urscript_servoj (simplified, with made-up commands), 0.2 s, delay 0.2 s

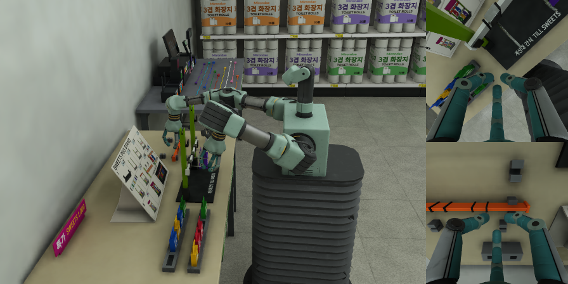R joints 94 29 -107 40 130 -91 -26, 682 -347 74, 11 0 -99, 45 89 5, 32, tips 0 -24 147, 20 12 147, -21 12 146. L joints 127 22 -115 129 -109 76 -22, 415 66 185, 31 -3 -95, -23 -97 -5, 16, tips 0 16 147, 14 -8 147, -14 -8 146. Torso joints 263. Base. Camera 118 1583 1052, 16 -89 -44, -99 -16 -3
right: servoj([1.6362, 0.4983, -1.8702, 0.6974, 2.2683, -1.5934, -0.4547])
right: rq_move(198)
right: set_thumb([0.000, -0.024, 0.147])
right: set_index([0.020, 0.012, 0.147])
right: set_middle([-0.021, 0.012, 0.146])
left: servoj([2.2147, 0.3827, -2.0041, 2.2536, -1.8944, 1.3191, -0.3774])
left: rq_move(227)
left: set_thumb([0.000, 0.016, 0.147])
left: set_index([0.014, -0.008, 0.147])
left: set_middle([-0.014, -0.008, 0.146])
set_torso([0.263])
set_base([0.000, 0.000, 0.0000])

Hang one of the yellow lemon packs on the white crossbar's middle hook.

right: rq_move(197)
right: set_index([0.021, 0.012, 0.147])
right: set_middle([-0.021, 0.012, 0.147])
left: servoj([2.2462, 0.7424, -2.1447, 2.3101, -1.8375, 1.2922, -0.6224])
left: rq_move(226)
set_base([0.000, 0.000, 0.0005])
